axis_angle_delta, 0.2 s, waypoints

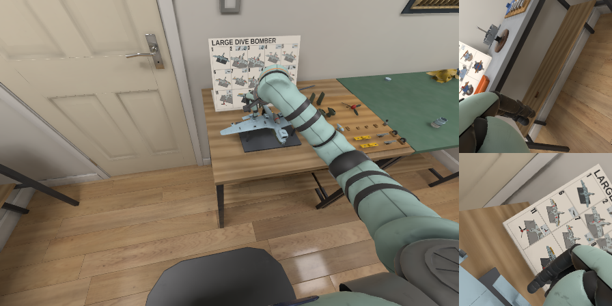R 611 -195 945, 6 -11 -99, 99 16 4, 19, tips 12 15 104, 13 57 106, 6 37 61. L 147 556 903, -21 -1 -98, -15 -99 5, 81, tips 13 10 103, 18 -89 104, 3 -90 105. Base. Camera 148 -14 1338, 58 -13 -80, -18 -98 3

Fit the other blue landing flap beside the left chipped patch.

right position: -0.1 0.2 0.8; rotation: -0.26 0.95 0.20 3.3; gripper: 1.2; thumb: 0.1 0.7 0.0; index: 0.0 0.0 0.0; middle: 0.0 0.0 0.1
left position: 0.0 0.1 -0.1; rotation: 0.95 0.01 -0.30 0.3
base: 0.0 0.0 0.0
